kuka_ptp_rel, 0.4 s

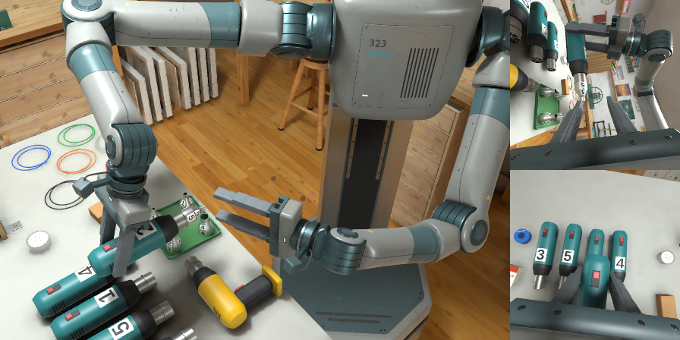R joints -46 103 36 115 -107 75 87, 525 -574 947, 22 -26 -94, -76 -65 0, 54. L joints 38 -9 -54 85 -80 55 28, 409 -370 991, -40 -92 0, 0 0 100, 54. Torso joints 695. Camera 1108 -246 1724, -74 -6 -67, -7 100 -1

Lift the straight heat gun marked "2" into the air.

R: PTP_REL {A1 -0.18, A2 0.43, A3 -0.07, A4 -0.31, A5 0.48, A6 0.10, A7 0.43}
R: GRIP(44.4)
